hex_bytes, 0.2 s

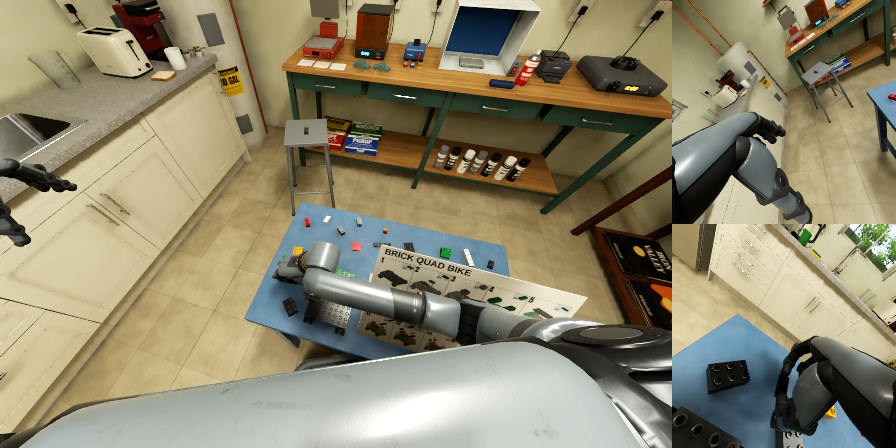R -135 684 266, -1 100 1, -95 -1 31, 14, tips 17 24 108, 26 66 109, 6 44 69, -13 40 61. L -516 307 248, 0 100 1, 12 1 -99, 96, tips 17 13 122, 29 -106 123, 6 -107 125, -18 -107 121. Base. Head -7 55. Camera 719, 0 82 58, 100 0 0

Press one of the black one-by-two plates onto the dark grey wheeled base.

9075FA7678147F48B3FFF8008008008008008008008007EA80080D7EE800800800800800800000800800800800800800800800800800800800800800800800800
